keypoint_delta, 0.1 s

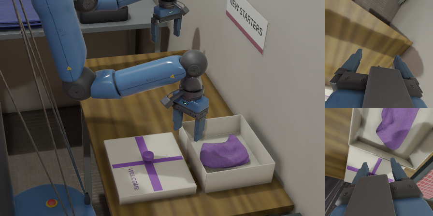R 116 927 1273, 0 100 0, 75 0 -66, 66. L 55 926 1891, 0 100 0, 81 0 58, 94. Base. Camera 1842, 2 56 83, 100 -4 0

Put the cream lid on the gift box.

R475500489492501489507501510 L500500500 B500500500
